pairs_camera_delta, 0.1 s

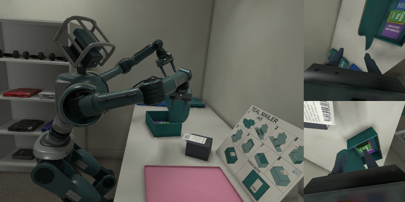R 141 39 1094, -7 79 61, -99 -10 2, 52. L 126 -194 1387, 42 83 36, -87 48 -11, 64. Base. Camera 502, 7 -97 -25

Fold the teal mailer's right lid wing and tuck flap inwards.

R: position x=+26 y=-5 z=-15 rotation rx=+4.7 ry=+3.9 rz=+2.1 grip=-5 | L: position x=+20 y=+9 z=-40 rotation rx=+0.0 ry=+0.1 rz=-0.1 | base forward=+0 left=+0 turn_left=+0.0
